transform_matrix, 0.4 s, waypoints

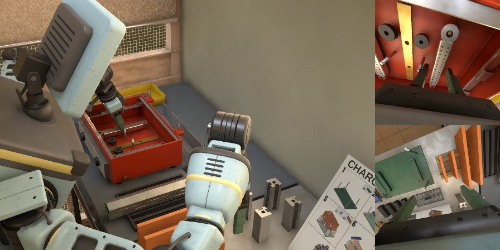R 476 -318 242, 0 0 -100, 0 100 0, 110. L 413 402 68, 27 3 -96, -9 100 0, 43. Base. Camera 107 -1007 943, 32 79 -53, 93 -37 0
right matrix: -1.000 0.000 0.001 0.476 0.000 1.000 0.000 -0.318 -0.001 0.000 -1.000 0.242; gripper: 0.110
left matrix: -0.958 -0.093 0.270 0.413 -0.089 0.996 0.026 0.402 -0.271 0.001 -0.962 0.068; gripper: 0.043
base: 0.000 0.000 0.000

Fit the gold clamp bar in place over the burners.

right matrix: -1.000 0.000 0.001 0.477 0.000 1.000 0.000 -0.318 -0.001 0.000 -1.000 0.242
left matrix: -0.994 -0.094 0.056 0.422 -0.094 0.996 0.007 0.337 -0.056 0.002 -0.998 0.107; gripper: 0.036
